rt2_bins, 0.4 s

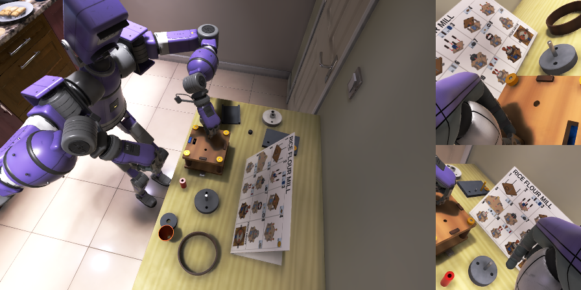R 458 -215 1163, 0 0 -100, 80 61 0, 28, tips 15 17 124, 15 76 125, 6 44 74, -10 40 66. L 485 89 985, 4 -2 -100, -91 41 -5, 0, tips 15 -37 124, 16 -56 125, 6 -45 64, -10 -42 56. Base. Camera 798 -405 1786, -27 48 -83, 87 50 1

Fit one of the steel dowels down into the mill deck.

0 128 128 128 128 128 128 181 128 128 128 128 128 128 128 128 128 128 128 128 128 126 128 128 128 128 255 128 128 128 128 128 128 128 128 128 128 128 128 128 128 128
